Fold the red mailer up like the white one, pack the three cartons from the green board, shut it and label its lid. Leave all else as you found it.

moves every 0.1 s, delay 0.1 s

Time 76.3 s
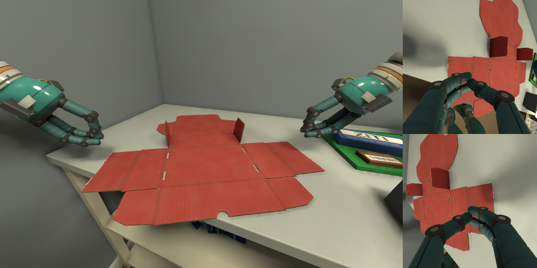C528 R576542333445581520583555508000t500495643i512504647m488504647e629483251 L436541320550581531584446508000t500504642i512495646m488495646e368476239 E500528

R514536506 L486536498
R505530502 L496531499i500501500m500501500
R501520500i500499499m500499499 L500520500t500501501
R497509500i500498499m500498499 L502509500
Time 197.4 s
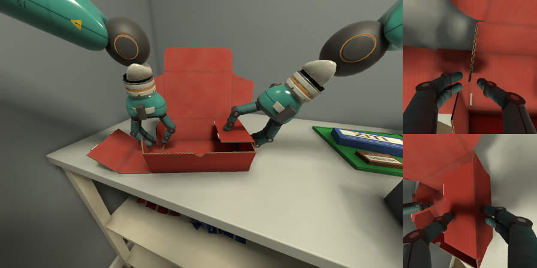C528 R527542329447579531584554504058t500459646i512533646m488536647e605450274 L470549336499596528600500504026t500522646i512479646m488479647e414462283 E500528

L501503508503500500500
L500501503
hold
hold
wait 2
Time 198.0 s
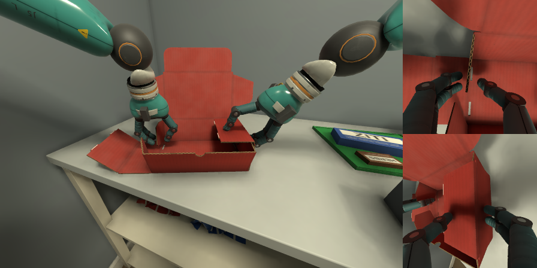C528 R527542329447579531584554504058t500459646i512533646m488536647e605450274 L470550338499595531600500504026t500522645i512479646m488479647e414462283 E500528

L500501500
hold
L500501500
hold
hold
Lt500495500i500504500m500506499
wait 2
Lt500495500i500504500m500505500
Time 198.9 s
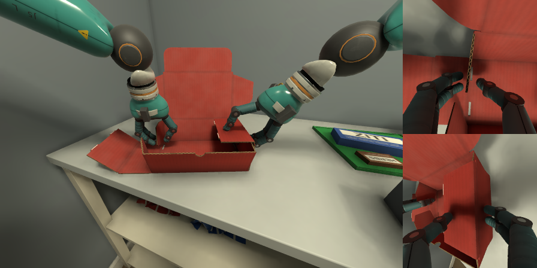C528 R527542329447579531584554504058t500459646i512533646m488536647e605450274 L470550338499595531600500504019t500518645i512482646m488483646e414463283 E500528

Lt500496500i500504500m500504500
Lt500496500i500504500m500504500
Lt500496500i500504500m500505500
Lt500496500i500504500
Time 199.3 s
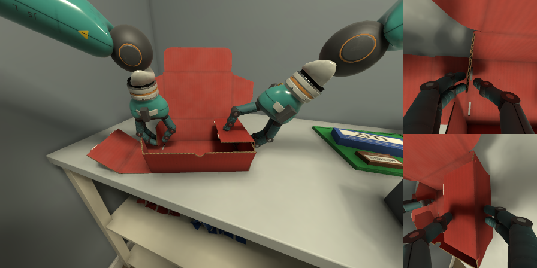C528 R527542329447579531584554504058t500459646i512533646m488536647e605450274 L470550338499595531600500504010t500514645i512486646m488487646e414463283 E500528

Lt500496500i500504500m500505500
Lt500496500i500504500m500505500
Lt500496500i500504500m500505500
Lt500501500i500504500m500500499
